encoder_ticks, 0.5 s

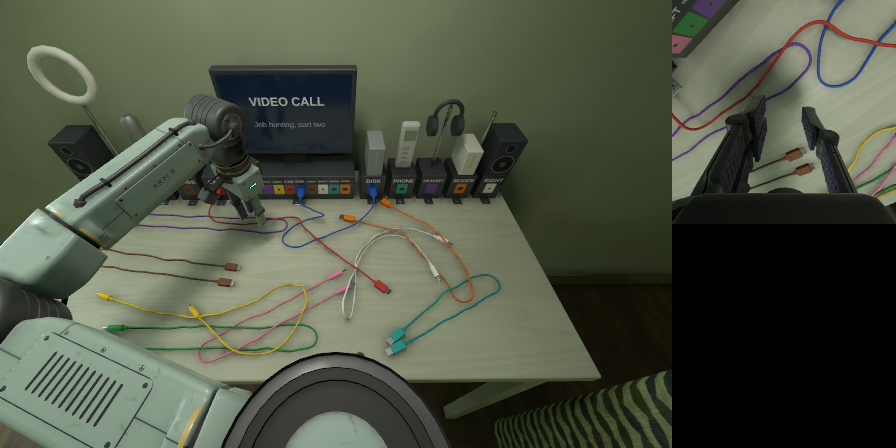R joints -78 92 83 108 -93 -92 7, 679 192 85, 7 -1 -100, -61 -79 -3, 38. Torso joints 610. Base. Head 0 50. Camera 233 0 575, 65 0 -76, 0 -100 0
1160,3099,2987,3275,988,997,2131,38,610,0,0,2048,2049,2614

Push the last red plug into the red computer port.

1202,3087,2969,3457,953,979,2378,38,607,0,0,2048,2049,2613
